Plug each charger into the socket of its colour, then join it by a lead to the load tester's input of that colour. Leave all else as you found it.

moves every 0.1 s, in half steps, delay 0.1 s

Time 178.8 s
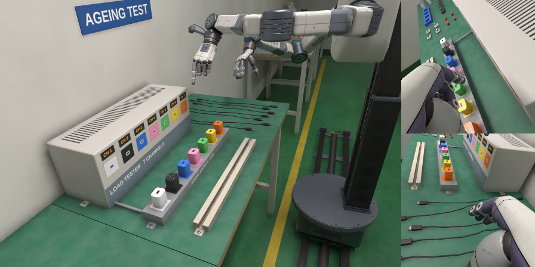C528 R555605594519589458422487438096t515488623i521606624m504606625r487607622l472604602e635596657 L494583529489599505542500591071t515512623i515394624m506456575r490460566l478461559e559531482

R496506388517468514500e432462467
R500508399517470514500e436462468
R504510414519472512500e443464468
R505510425519476512500e452464470
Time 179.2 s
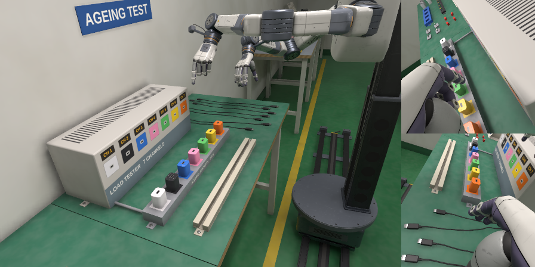C528 R554607571519595474439490421096t515488623i521606624m504606625r487607622l472604602e621588650 L494583529489599505542500591071t515512623i515394624m506456575r490460566l478461559e559531482

R506512441517478511500e459466475
R505512451514482511500e466470478
R506512464511484509500e474476482
R505510471509488507500e478478486
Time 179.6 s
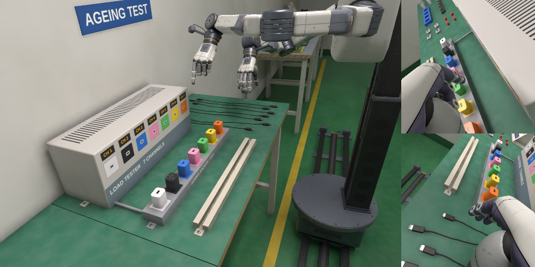C528 R555609559515598488453496412096t515488623i521606624m504606625r487607622l472604602e612582645 L494583528489599505542500591071t515512623i515394624m506456575r490460566l478461559e559531482

R503508480509492505500e484484488
R501504488505494504500e489490491
R502502494
hold
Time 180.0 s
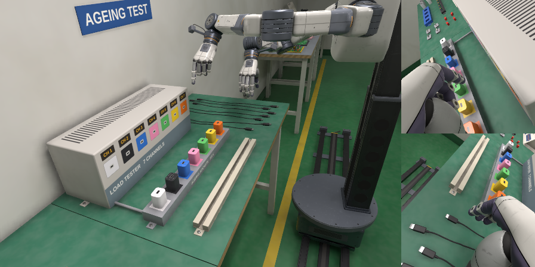C528 R555611555511599495459500409096t515488623i521606624m504606625r487607622l472604602e609578643 L494583529489599505542500591071t515512623i515394624m506456575r490460566l478461559e559531482

R500500500500500500500
hold
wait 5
Ri499500500m500493500r500499500
Ri497500500m500467494r500480501l501492504
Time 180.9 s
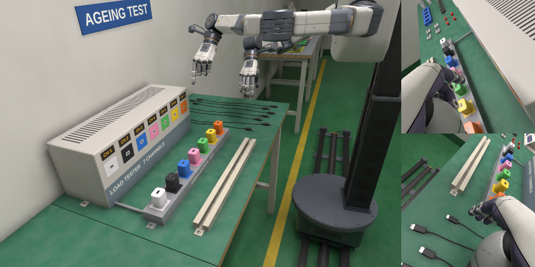C528 R555611555511599495460500409096t515488623i521606624m504606625r487607622l472604602e608578643 L494583529489599505542500591071t515512623i515394624m506456575r490460566l478461559e559531482

Ri495500500m501444473r501448487l503463506
Ri495500500m502448456r502437457l507439486
Rm502470460r502456447l507444457
Rm501491477r502484459l505472452
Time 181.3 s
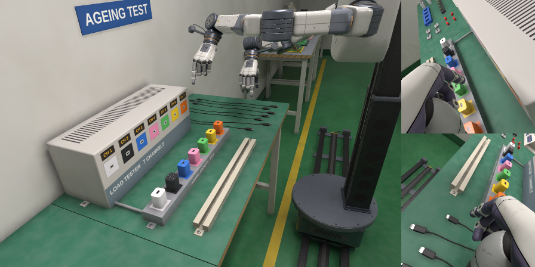C528 R555611555511599495460500409076t515488623i517605624m505553601r488556609l474567608e608578643 L494583529489599505542500591071t515512623i515394624m506456575r490460566l478461559e559531482

Rm501498492r501498486l501496470
Rm500499494r500500498l500501493
Rm500500496r500500498l500500498
Rm500500497r500500498l500500498
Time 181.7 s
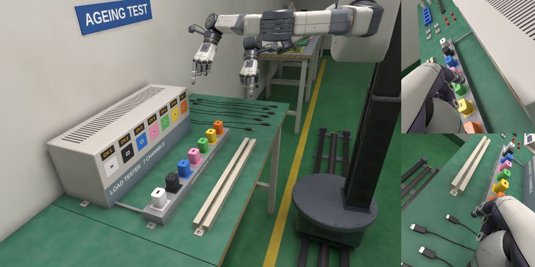C528 R555611555511599495460500409072t515488623i515605624m506543577r490540570l479539561e608578643 L494583529489599505542500591071t515512623i515394624m506456575r490460566l478461559e559531482

Rr500500498l500500498
Rr500500498
hold
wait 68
R500524500t500505502i500490502 Lt500489502i500505502
